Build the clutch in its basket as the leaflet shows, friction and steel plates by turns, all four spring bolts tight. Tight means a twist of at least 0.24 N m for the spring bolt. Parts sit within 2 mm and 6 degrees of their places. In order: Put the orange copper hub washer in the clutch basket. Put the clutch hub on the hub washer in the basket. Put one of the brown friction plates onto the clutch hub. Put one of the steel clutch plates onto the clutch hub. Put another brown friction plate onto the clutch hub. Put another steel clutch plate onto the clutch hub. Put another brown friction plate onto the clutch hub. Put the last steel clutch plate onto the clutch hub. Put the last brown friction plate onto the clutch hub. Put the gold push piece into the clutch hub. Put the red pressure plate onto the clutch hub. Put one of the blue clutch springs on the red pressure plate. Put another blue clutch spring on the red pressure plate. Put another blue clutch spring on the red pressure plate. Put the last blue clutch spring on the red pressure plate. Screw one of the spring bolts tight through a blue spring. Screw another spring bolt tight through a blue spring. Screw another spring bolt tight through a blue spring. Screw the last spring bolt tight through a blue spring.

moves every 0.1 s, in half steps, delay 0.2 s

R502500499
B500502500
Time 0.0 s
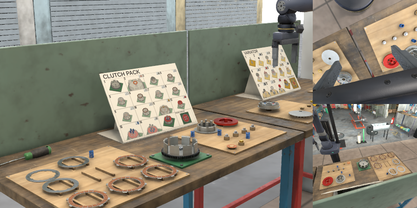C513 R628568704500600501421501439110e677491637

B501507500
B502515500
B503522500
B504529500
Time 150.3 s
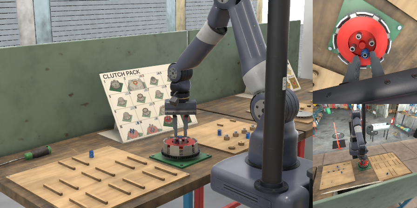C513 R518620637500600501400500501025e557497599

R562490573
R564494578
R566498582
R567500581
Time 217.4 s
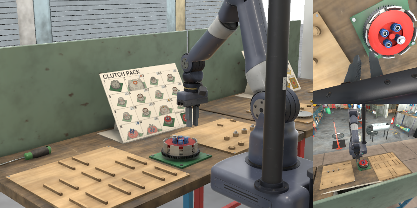C513 R531614645499600500422499437019e565495598

R561500552502460499500
R561500552500460500500
R560500550500462500500
R561500552502462499500
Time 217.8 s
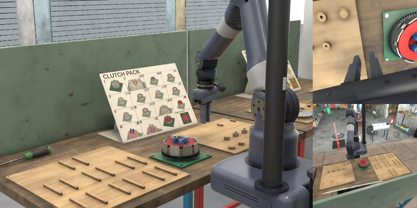C513 R544614657500600500444500417019e569495602

R561500552502462499500
R560502550502462499500
R560506550502462499500
R558508551502460499500
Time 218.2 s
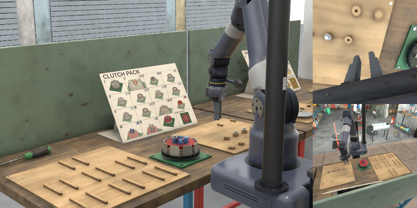C513 R557614668500600500469500405019e574497608

R557514549499462498500
R556522547499462498500
R551538543502462499500
R538548533502464499500
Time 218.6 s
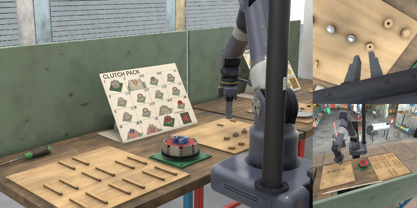C513 R570617679500600500498500400019e578500616

R522546519502472499500
R510536509502480499500
R503518501
R502504499500496500500
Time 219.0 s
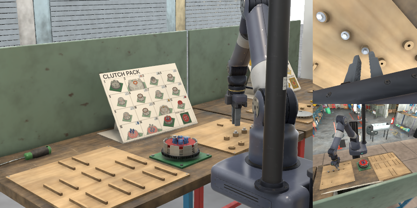C513 R577627685500600500522500402019e581506625

hold
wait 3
R499500498
R499500496
hold
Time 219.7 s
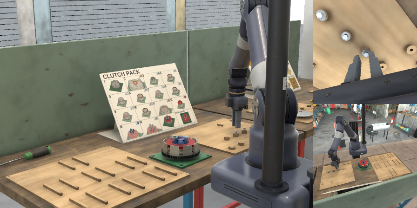C513 R577628685500600500525500403019e581508627

hold
hold
R501510497
R500520496
R499524496
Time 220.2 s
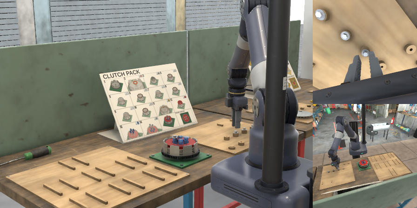C513 R577628685500600500525500403019e581508627

R499520498
R502512499
R502504499
hold
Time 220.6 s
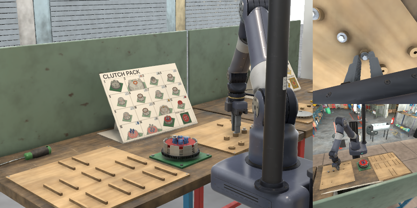C513 R577633684500600500525500403019e581510630

R499500498500500500481
hold
hold
hold
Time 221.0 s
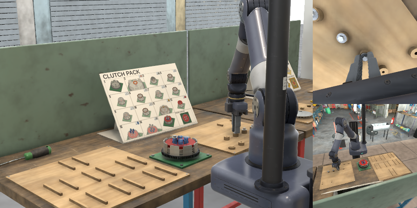C513 R577634684500600500525500403010e581510630

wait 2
R502476499
R499454498500498500500
R499444496500488500500
R495446493500476500500
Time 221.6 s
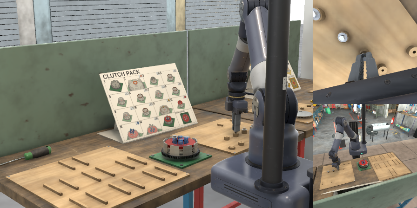C513 R577630684500600500525500403009e581509629

R489446487500468500500
R481448477500464500500
R471456470500462500500
R467464465500462500500
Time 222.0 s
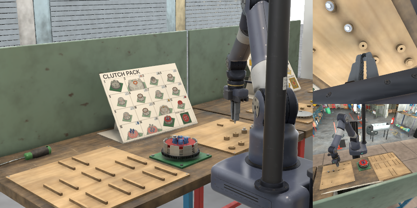C513 R575619682501600501543500410009e581503621

R463474460500462500500
R460482457498462501500
R459486456498462501500
R460490457501462502500
